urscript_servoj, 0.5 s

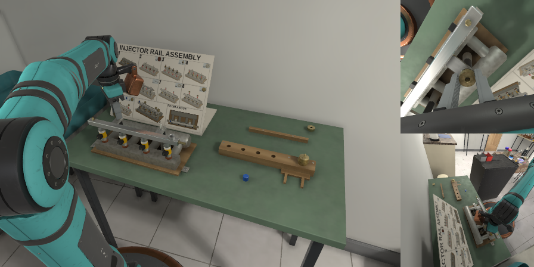R joints -57 -13 115 0 78 64, 313 382 139, 0 0 -100, 14 99 0, 26. Camera 50 -420 671, 48 62 -62, 78 -63 -3
servoj([-0.9865, -0.2268, 1.9996, 0.0029, 1.3686, 1.1243])
rq_move(194)

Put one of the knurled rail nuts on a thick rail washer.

servoj([-0.9890, -0.2245, 1.9999, -0.0019, 1.3736, 2.3212])
rq_move(255)
